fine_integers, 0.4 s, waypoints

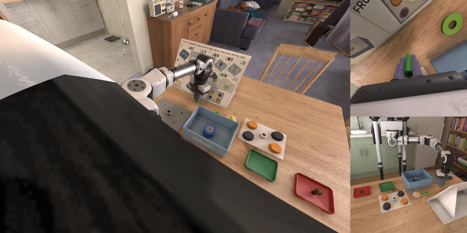R 754 298 57, 0 0 -100, -31 -95 0, 16. Base. Camera 230 47 589, 49 39 -78, 62 -78 0
75449,29793,5717,-31032,4865,-60,1615,0,0,0

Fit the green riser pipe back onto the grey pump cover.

72761,26625,11444,-31018,4854,-76,5,3,-1,1
